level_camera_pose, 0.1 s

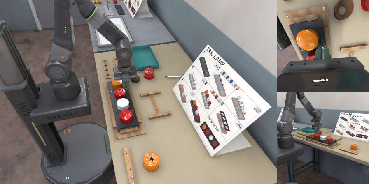R -66 712 788, 0 100 0, 98 0 18, 8. Base. Camera 760, 0 69 73, 100 0 0
R483678447500600500598500518008 B500500500

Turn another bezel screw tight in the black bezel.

R484678447500600500595500470000
